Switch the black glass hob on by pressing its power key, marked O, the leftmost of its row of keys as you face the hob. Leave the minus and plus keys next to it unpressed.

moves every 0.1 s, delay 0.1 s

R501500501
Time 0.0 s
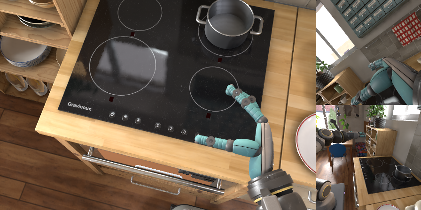C569 R523618290417511555556499583080t513490603i518589604m503590605e596646189

Rt506503501i500503499m500501500
Rt531522501i501508497m500508499
Rt549548489i503521488m500519496
Rt543570472i504527481m500530487
Rt511576460i504523481m500529483
Rt488557467i502514486m500516489
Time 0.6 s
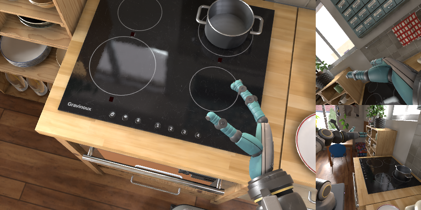C569 R523618290417511555556499583065t560530596i520607595m503608601e596646189

Rt485530482i501503497m500508493
Rt492509495i499499501
Rt496494506i494479516m500481512
Rt492482511i492451523m500436513
Rt482470509i494433517m501415484
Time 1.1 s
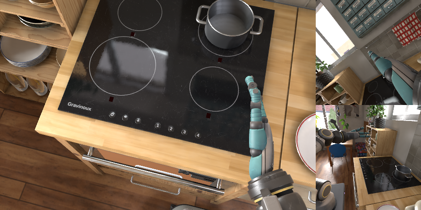C569 R523618290417511555556499583018t551581568i519608594m503616597e596646189

Rt473463500i497446506m502435464
Rt476469494m502470465
Rt484481494i500488498m501494484
Rt493491497i500495499m500498494
Rt496495498i500498500m500499495
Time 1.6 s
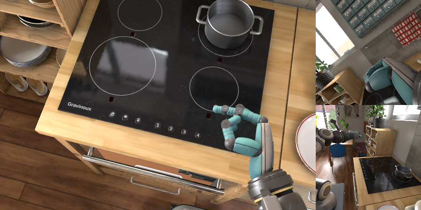C569 R523618290417511555556499583000t522542569i514546606m505537568e596646189

R497502503500500498500i501496499m500500496
R491504507501499495500
R481511513502498489500
R470518519503496483500
R461528524503496479500i500499500
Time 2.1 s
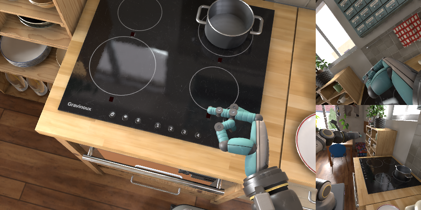C569 R519620293418516554554494584000t518537567i515541605m505537563e593641191

R454535528504495477500
R452541529504495476500
R452546529504495475500
R454550528504495475500
R456553526504495476500
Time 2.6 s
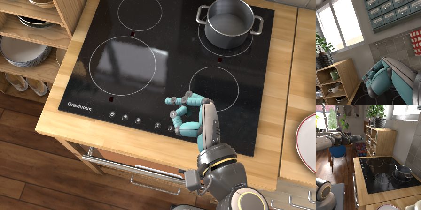C569 R503634302423537551545475586000t518537567i515540605m505537563e579629196

R458556525504495476500
R459557524504494476500
R461558522504494476500
R463560521504494476500
R466562519505495476500
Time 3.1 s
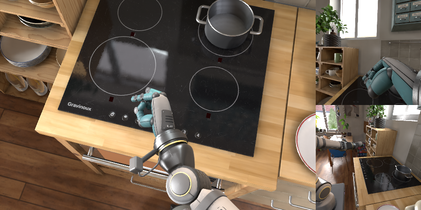C569 R486657312436559549527458586000t518537567i515540605m505537563e562620211

R467563518505495475500
R470564517505495475500
R472565516504495475500
R475565514504495476500
R477563512504495476500
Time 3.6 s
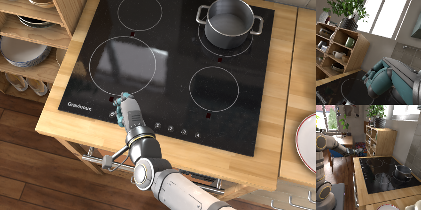C569 R473683319456575550504447584000t518537567i515540605m505537563e545620232

R481559509504495477500
R485552508504495478500e465522527
R490541506504496482500
R494529504503497486500
R497518502502498491500
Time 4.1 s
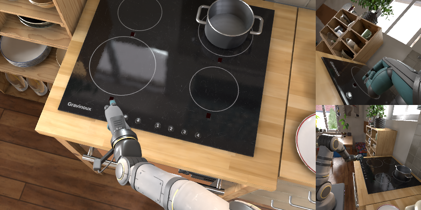C569 R466706323478583552481444581000t518537567i515540605m505537563e531628246

hold
hold
hold
hold
hold
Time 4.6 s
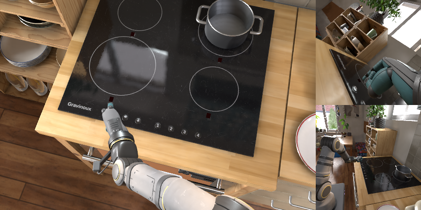C569 R465711324484583553475445580000t518537567i515540605m505537563e528631247

hold
R502499501
hold
hold
hold
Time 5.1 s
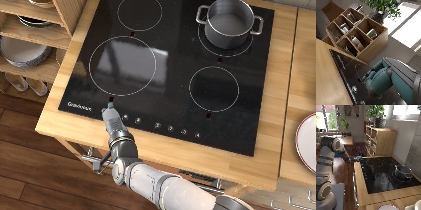C569 R465711324484583553475445580000t518537567i515540605m505537563e528631247

hold
R502502501
R502506503
R503512504
R503516505
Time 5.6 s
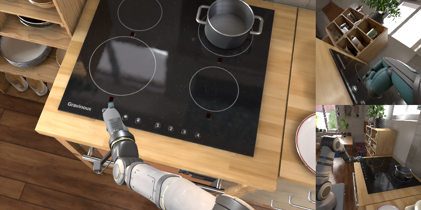C569 R466712324484583553475445580000t518537567i515540605m505537563e528631248

R503517505
R502516504
R502513502
R502511501
R501508501
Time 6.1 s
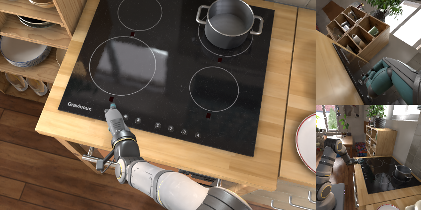C569 R466718326484583553475445580000t518537567i515540605m505537563e525634251

R501507500
R501506500
R501504500
R501504500
hold
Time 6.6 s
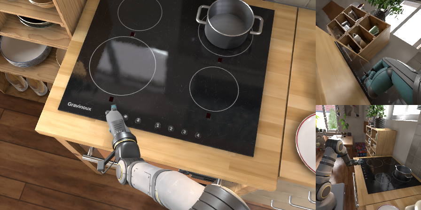C569 R466720326483583553475444579000t518537567i514541605m505537563e524635252

hold
R501494501i500498499
R502484499
R503470496
R505459490i500499500
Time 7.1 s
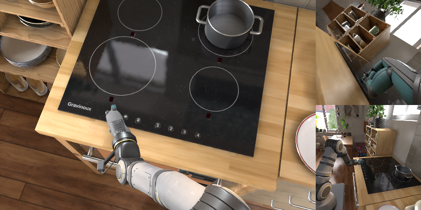C569 R466718326484583553475445580000t518537567i515540604m505537563e526633250

R506455483i500501501
R508456476
R510461470
R511468466
R511476469
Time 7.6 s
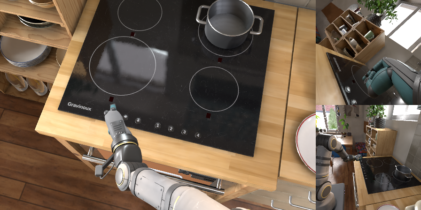C569 R468703319483583553475445579000t518537567i515540604m505537563e534626241

R509484475
R506491484
hold
hold
hold
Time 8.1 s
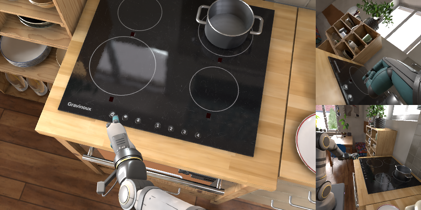C569 R471697309483583553475445579000t518537567i515540604m505537563e540622233

hold
hold
hold
hold
hold
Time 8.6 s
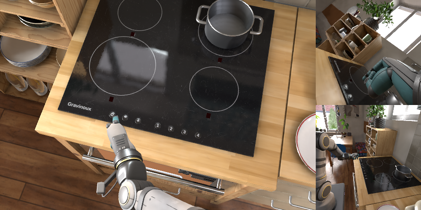C569 R471696309484583553475445580000t518537567i515540604m505537563e540622233

hold
hold
hold
hold
hold
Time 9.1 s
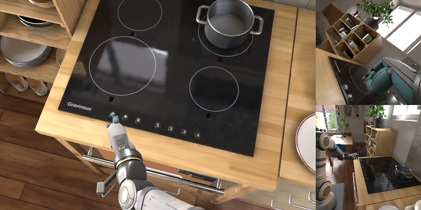C569 R471696309484583553475445580000t518537567i515540604m505537563e540622233

hold
hold
hold
hold
hold
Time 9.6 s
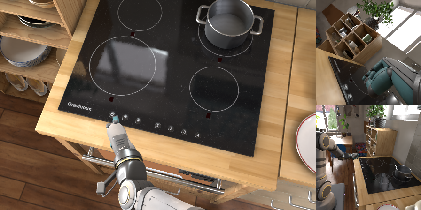C569 R471696309484583553475445580000t518537567i515540604m505537563e540622233

done
